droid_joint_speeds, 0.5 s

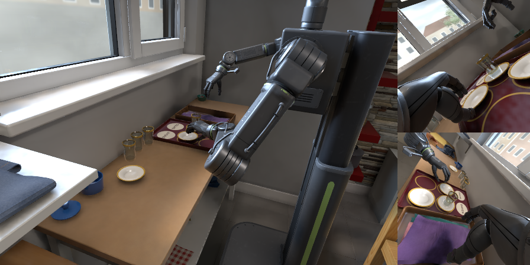R joints 76 85 -93 110 108 -44 -43, 436 -332 151, 0 0 -100, 57 82 0, 70, tips 13 -2 105, 20 80 106, 6 81 105, -8 34 55, -18 33 50. L joints 27 31 -84 112 -45 -56 86, 423 -30 47, 56 -26 -79, -72 33 -62, 31, tips 13 -17 105, 17 -61 105, 4 -62 105, -10 -62 102, -23 -63 92. Torso joints 745. Base. Camera 107 874 514, 28 -86 -43, -94 -34 5

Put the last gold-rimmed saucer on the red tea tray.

[0.00, 0.00, 0.00, 0.00, 0.00, 0.00, 0.00, 0.14, 0.000, 0.000, 0.000, 0.000, 0.000, 0.000, 0.000, 0.000, 0.000, 0.000, 0.000, 0.000, 0.000, 0.000, 0.000, -0.03, 0.41, 0.09, 0.24, 0.01, -0.03, 0.16, 0.62, 0.000, 0.000, 0.000, 0.000, 0.000, 0.000, 0.000, 0.000, 0.000, 0.000, 0.000, 0.000, 0.000, 0.000, 0.000, 0.000, 0.000, 0.000, 0.000]
